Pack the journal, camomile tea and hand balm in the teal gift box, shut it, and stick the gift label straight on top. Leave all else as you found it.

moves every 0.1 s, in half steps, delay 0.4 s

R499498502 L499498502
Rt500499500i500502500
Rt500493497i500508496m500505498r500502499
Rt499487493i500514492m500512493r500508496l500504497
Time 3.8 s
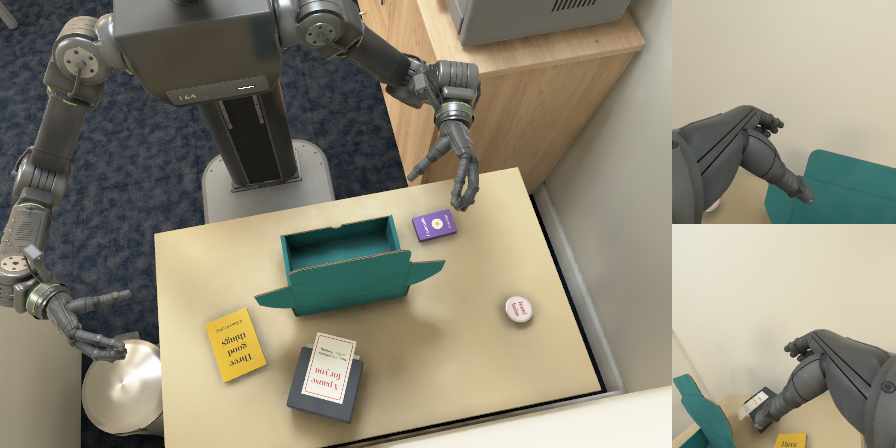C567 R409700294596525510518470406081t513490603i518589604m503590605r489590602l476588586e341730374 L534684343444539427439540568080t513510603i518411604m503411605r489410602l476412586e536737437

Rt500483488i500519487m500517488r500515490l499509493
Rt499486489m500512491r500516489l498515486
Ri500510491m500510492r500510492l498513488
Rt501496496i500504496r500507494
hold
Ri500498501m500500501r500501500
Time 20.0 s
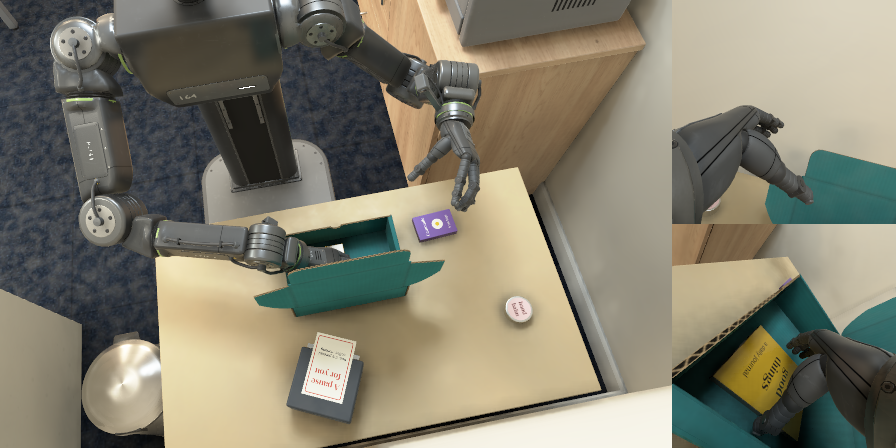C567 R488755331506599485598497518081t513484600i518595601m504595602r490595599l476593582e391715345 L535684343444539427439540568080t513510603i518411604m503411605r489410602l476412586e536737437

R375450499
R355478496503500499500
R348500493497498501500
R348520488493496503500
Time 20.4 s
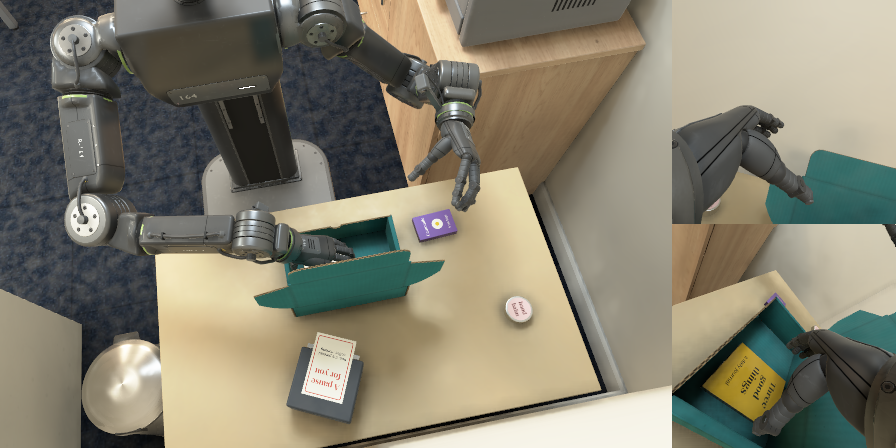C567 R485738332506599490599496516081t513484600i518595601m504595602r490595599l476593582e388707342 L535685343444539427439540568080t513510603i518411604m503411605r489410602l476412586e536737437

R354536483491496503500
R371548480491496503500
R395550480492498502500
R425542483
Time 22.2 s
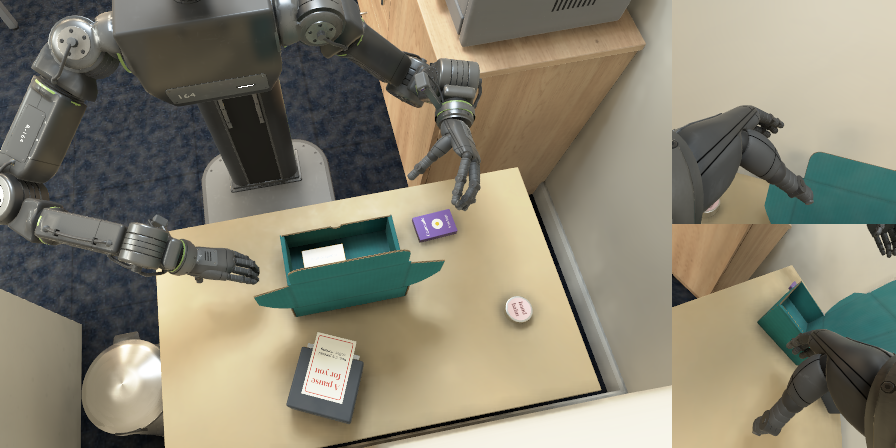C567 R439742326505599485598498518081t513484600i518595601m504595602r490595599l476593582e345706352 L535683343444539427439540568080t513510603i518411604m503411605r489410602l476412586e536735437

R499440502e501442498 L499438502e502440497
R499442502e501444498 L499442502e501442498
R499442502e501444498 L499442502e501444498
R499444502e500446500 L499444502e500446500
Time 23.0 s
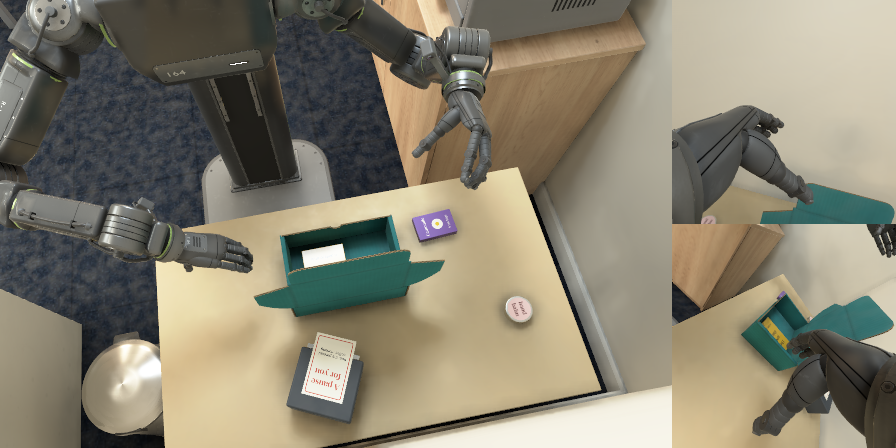C567 R439723326505599485598498518081t513484600i518595601m504595602r490595599l476593582e345688352 L535664343444539427439540568080t513510603i518411604m503411605r489410602l476412586e537717436

R499446502e500446500 L499446502e500446500
R499446502e500446500 L499444502e500446500
R499444502e500444500 L498442503e500444500
R499442502e500444500 L498440503e501442498
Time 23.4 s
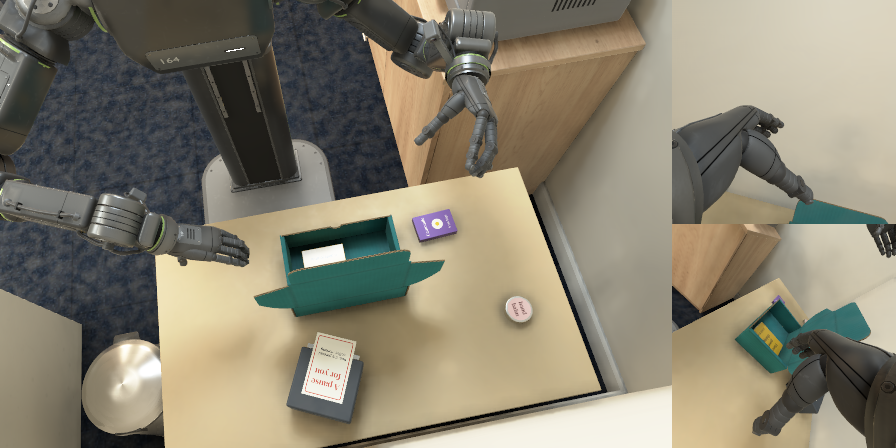C567 R439715326505599485598498518081t513484600i518595601m504595602r490595599l476593582e345679352 L535655343444539427439540568080t513510603i518411604m503411605r489410602l476412586e537708436

R498442503e500444500 L498442503e501444498
R498444503e500446500 L499444502e501446498
R499446502e500448500 L499446502e498448499
R499446502e502446501 L499446502e498446499
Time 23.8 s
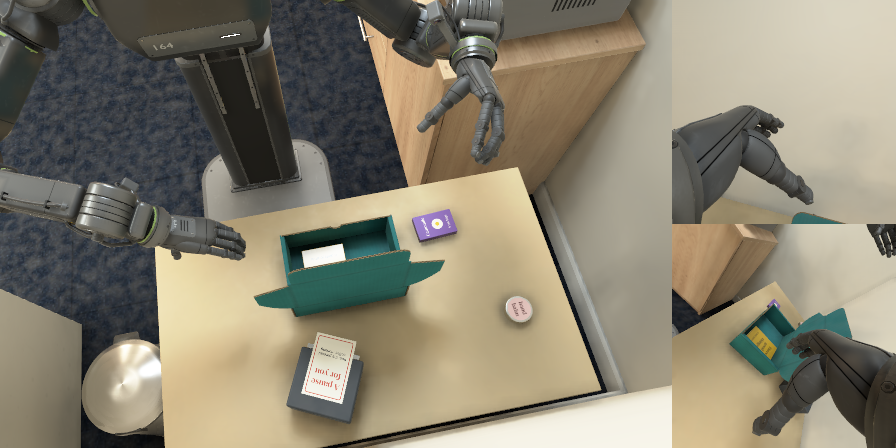C567 R439706326505599485598498518081t513484600i518595601m504595602r490595599l476593582e345670352 L535646343444539427439540568080t513510603i518411604m503411605r489410602l476412586e537699436

R499444502e500444500 L498442503e500444500
R499444502e500444500 L498444503e500444500
R497444501e500446500 L498446503e500446500
R499450502e502450501 L499452502e497450501
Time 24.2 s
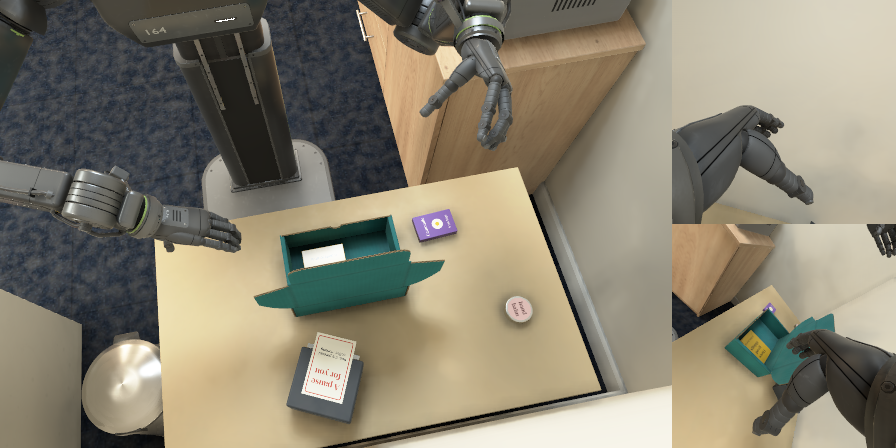C567 R439697326505599485598498518081t513484600i518595601m504595602r490595599l476593582e345662352 L535637343444539427439540568080t513510603i518411604m503411605r489410602l476412586e537690436

R498460503e501454503 L499458502e492454504
R498472503e501464503 L497470501e492466504
hold
R499492502
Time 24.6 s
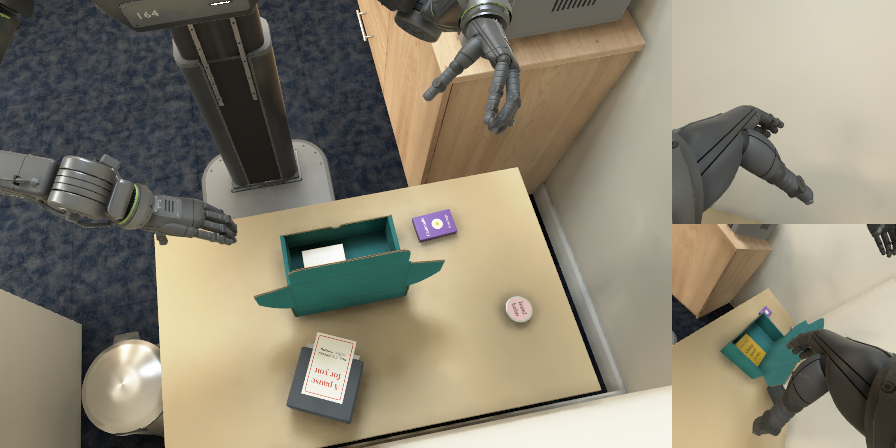C567 R439688326505599485598498518081t513484600i518595601m504595602r490595599l476593582e345653352 L535629343444539427439540568080t513510603i518411604m503411605r489410602l476412586e537682436

hold
hold
B501504500
B505514500
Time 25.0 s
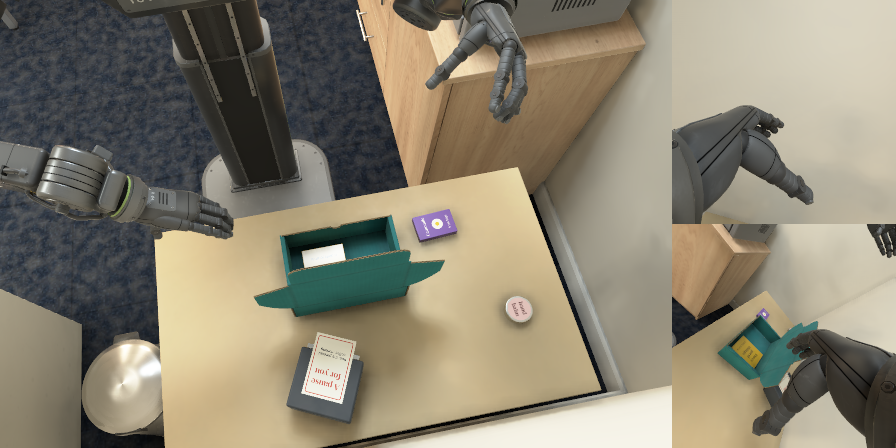C567 R439683326505599485598498518081t513484600i518595601m504595602r490595599l476593582e345646352 L535623343444539427439540568080t513510603i518411604m503411605r489410602l476412586e536675437

L502498504 B511528499
B516541498
B518549498
B518550499
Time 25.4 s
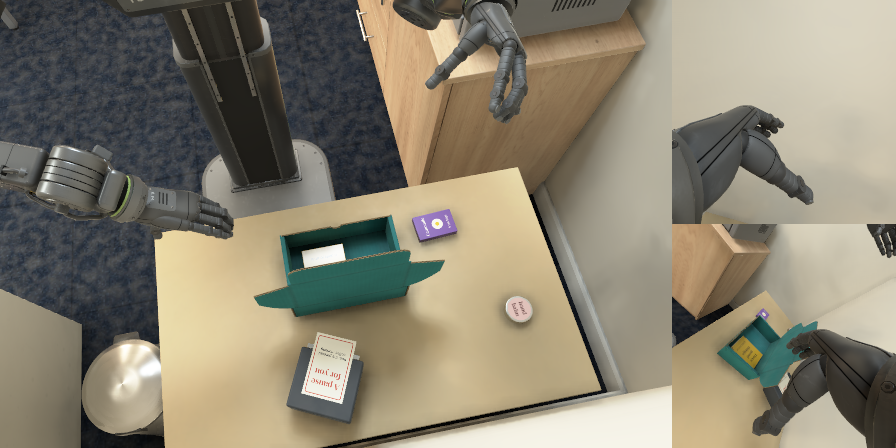C567 R439683326505599485598497518081t513484600i518595601m504595602r490595599l476593582e346646352 L535623343444539427439540568080t513510603i518411604m503411605r489410602l476412586e536675437

B517546499
B514537499
R485496504 B509523499
hold
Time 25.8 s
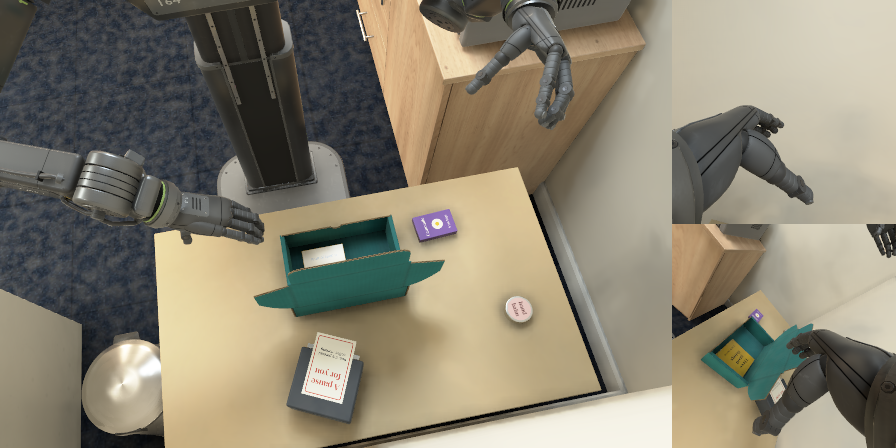C567 R455683323505599485598497517081t513484600i518595601m504595602r490595599l476593582e362646349 L550623339444539427439540568080t513510603i518411604m503411605r489410602l476412586e552675434

hold
L488494504
hold
hold
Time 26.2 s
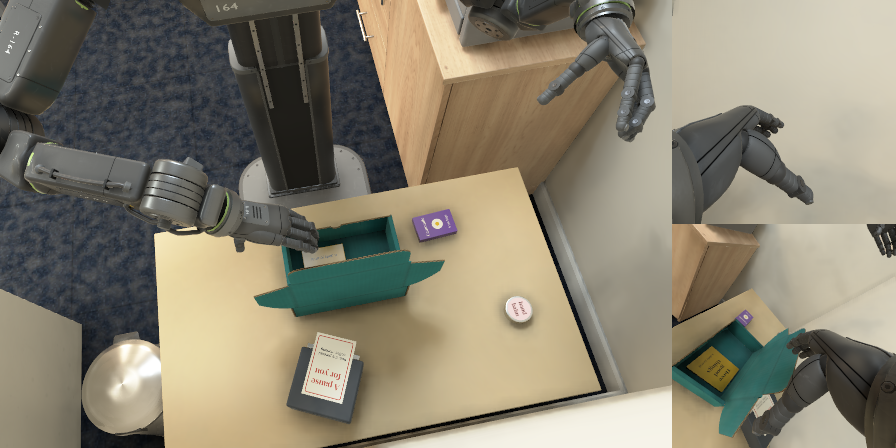C567 R473683320505599485598498517081t513484600i518595601m504595602r490595599l476593582e377646347 L569624336443538427439540568080t513510603i518411604m503411605r489410602l476412586e569675430

hold
hold
hold
hold
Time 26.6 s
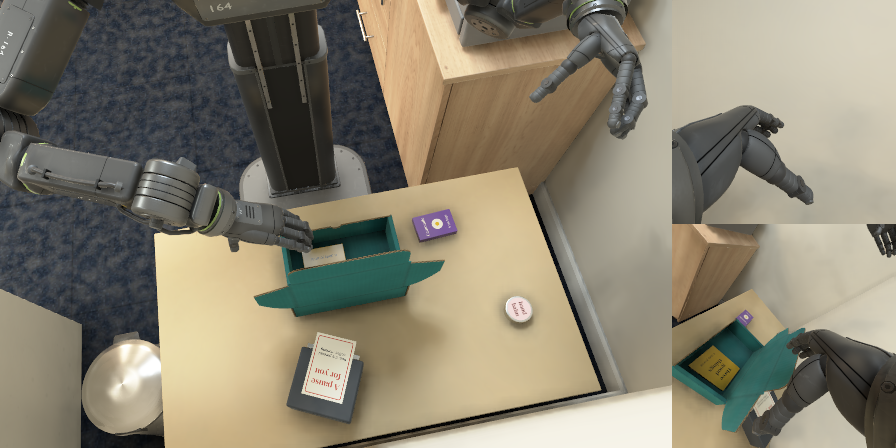C567 R470682320505599485598497517081t513484600i518595601m504595602r490595599l476593582e378646347 L565623336444539427440541568080t513510603i518411604m503411605r489410602l476412586e569675430

Li500499500
Lt500504499i500495498m500498499r500499500
Lt499511494i500487493m500491495r500495497l500498498
Lt500517490i500482489m500486492r500491495l500494496
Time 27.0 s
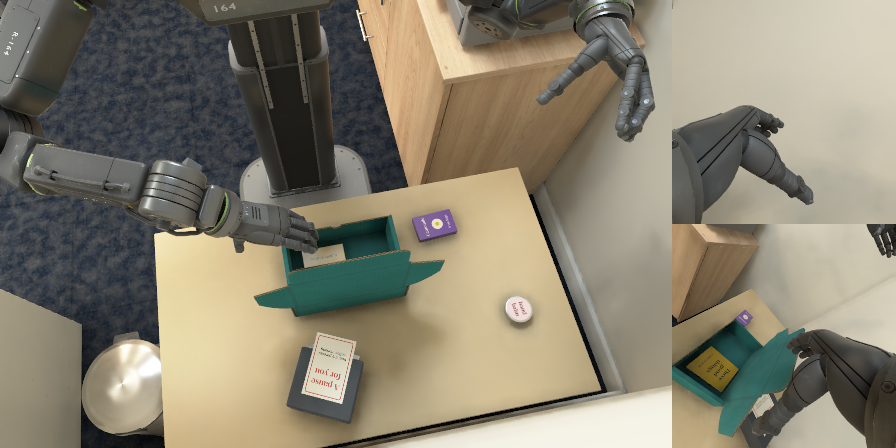C567 R472682320505599485598498517081t513484600i518595601m504595602r490595599l476593582e378646346 L567623336443539427439540568080t513510603i518411604m503411605r489410602l476412586e569675430

Lt500516488i500484488m500485490r500484489l498487490
Lt500511491i500489490l498486487
Lm500492493
Lr500494495
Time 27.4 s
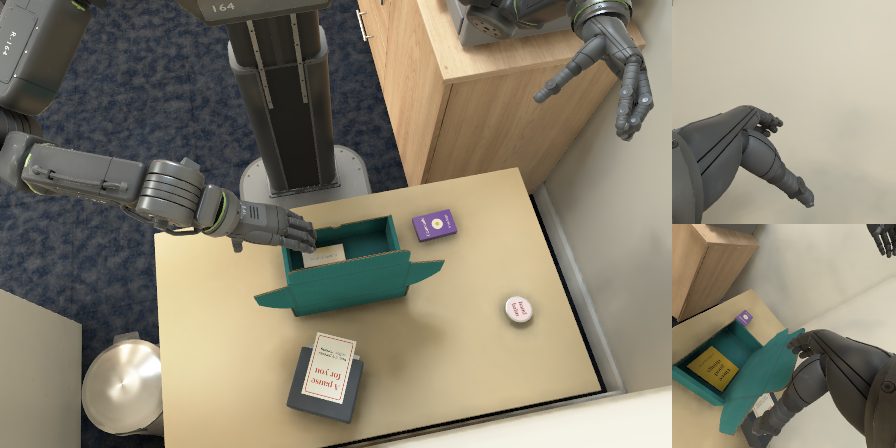C567 R472682320505599485598498517081t513484600i518595601m504595602r490595599l476593582e378646346 L567623336444539427439540568080t512515602i518406602m503408604r489408602l476412586e569675430

hold
L499506502499502497500t501497503i500504504m500505504r500505504l501504504
L499530504499508490500t501491507i500510508m500511509r500512509l501505505
L499562504497514479500t500489508i500512509m500512509l501505505
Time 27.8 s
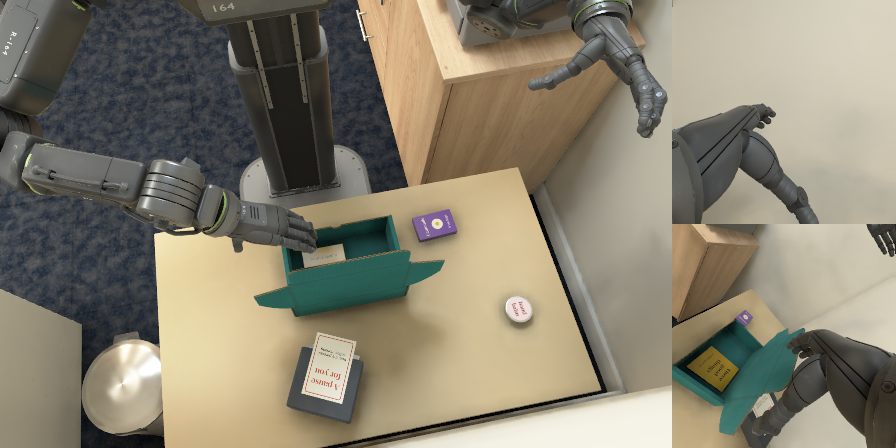C567 R472682320505599485598498517081t513484600i518595601m504595602r490595599l476593582e378646346 L567623336444539427439540568080t512531590i518391591m503392594r489393591l475400576e569675430

L497596505495524468500t500490507i500507505m500505504r500505504
L491622506495532458500t500495504i500502501m500501500r500503502
L484638506493538450500t500495502i500507503m500504501
L478648507492540444500t500505496i500502501m500502501e459522528
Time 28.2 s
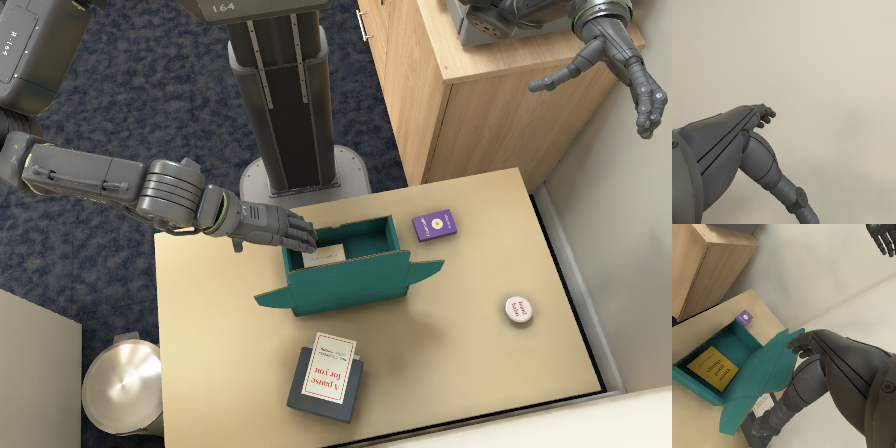C567 R472682320505599485598498517081t513484600i518595601m504595602r490595599l476593582e378646346 L567624336443540428441541569080t513528593i518394594m503395595r489396593l476402578e568676431

L472652510492542440500t500501499e462520518
L465652513494544438500t500493503i500502501m500501500
L460652517492544437500t500501499i500499499m500499500
L458650520492546437500t500499501i500499500
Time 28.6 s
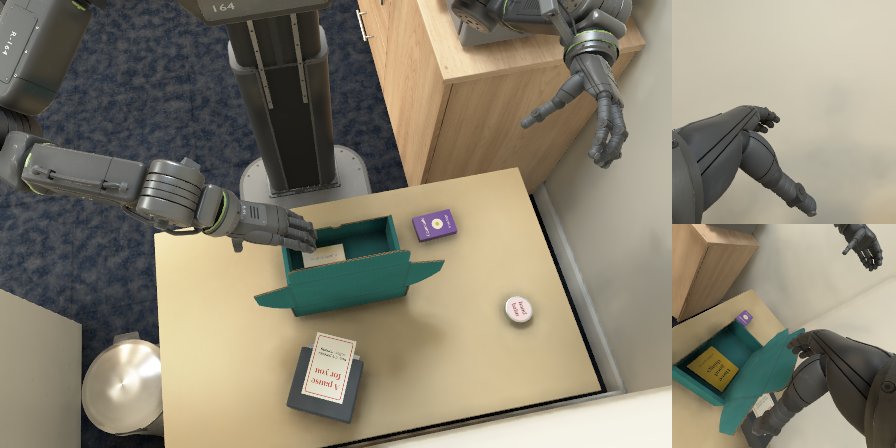C567 R472682320505599485598498517081t513484600i518595601m504595602r490595599l476593582e378646346 L566642337442550436462553576080t513518600i518402599m503401600r489402598l477405580e563679438

L458650523492546437500t500488503i500506502m500504501
L458648527495546436500t500499500i500499500m500501500
L457648531495546436500t500493502i500504501m500504501
L459648535493546435500t500507498i500496499m500498500
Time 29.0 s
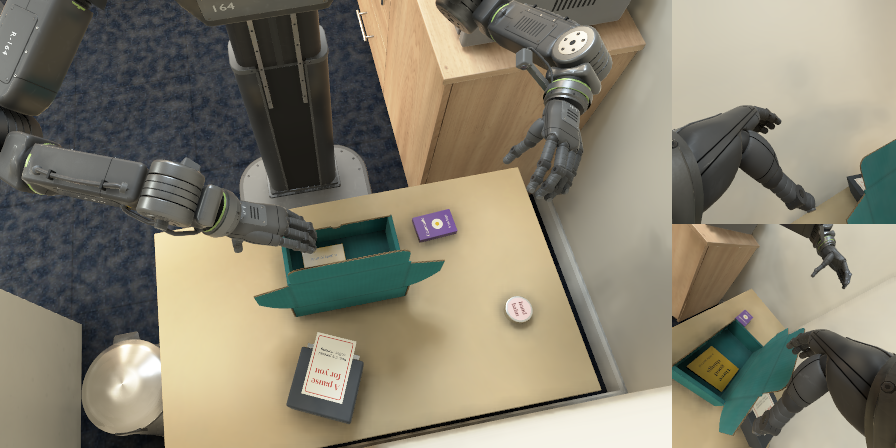C567 R472682320505599485598498517081t513484600i518595601m504595602r490595599l476593582e378646346 L561668338447566446500563578080t513516600i518405600m503403600r489403598l477405580e556682441

L460646541493546435500
L463646545493546435500i500497499
L465646549495546436500
L468644551495546436500
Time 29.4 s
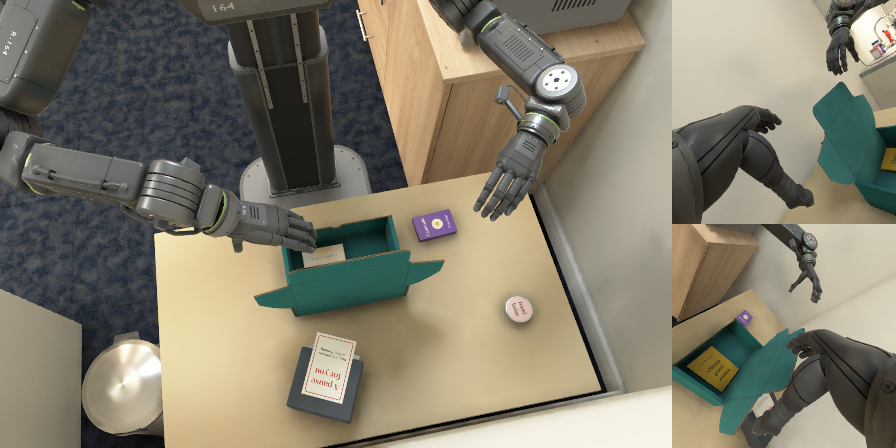C567 R472682320505599485598498517081t513484600i518595601m504595602r490595599l476593582e378646346 L555693342460580455540559570080t513513601i518406601m503405601r489403598l477405580e554683443

L474640550496544437500
L479630549496542442500
L485610540496536449500
L490584529496530459500
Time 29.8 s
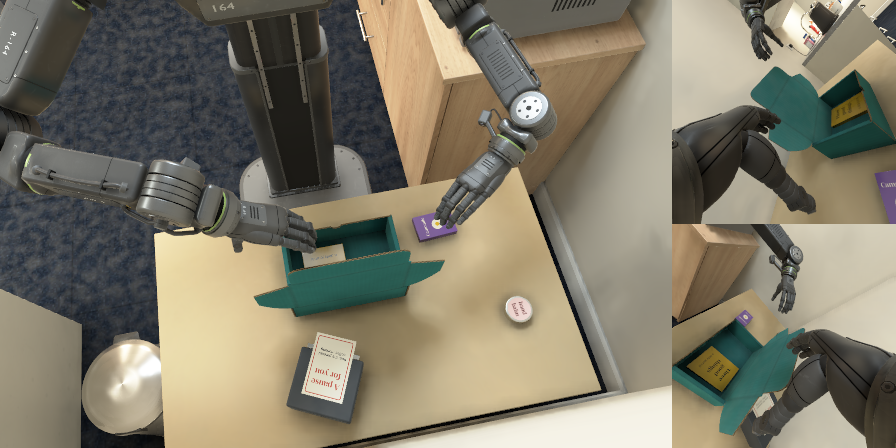C567 R471682320505599485598498517081t513484600i518595601m504595602r490595599l476593582e378646346 L549717349480589459574541553080t513518600i518404600m503403601r489403598l477405580e552683446

L495550518
L499524509
hold
hold
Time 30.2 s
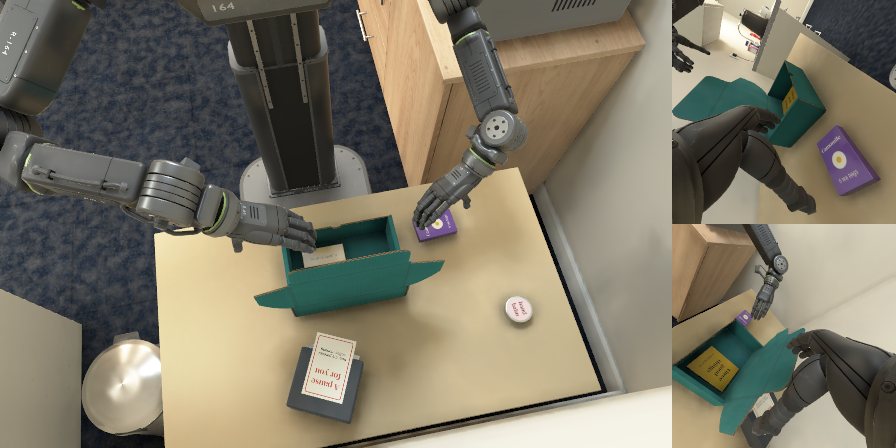C567 R471682320505599485598498517081t513484600i518595601m504595602r490595599l476593582e378646346 L546739356501591459594514532080t513518600i518403600m503403601r489403598l477405580e550683448

hold
hold
hold
L499498502
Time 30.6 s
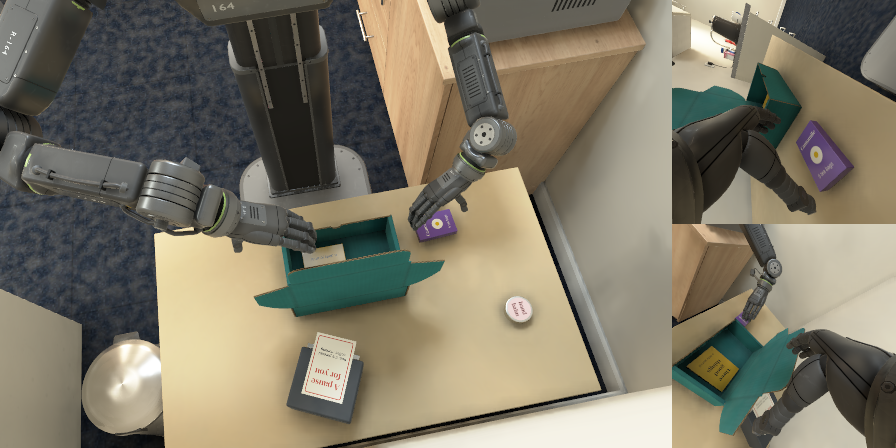C567 R471682320505599485598498517081t513484600i518595601m504595602r490595599l476593582e378646346 L546746358507590458597504525080t513518600i518403600m503403601r489403598l477405580e550683448

hold
L498498503
hold
hold
L499498502
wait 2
L500512500
L500532500500502500500
L500546500
L500552500
L501550503
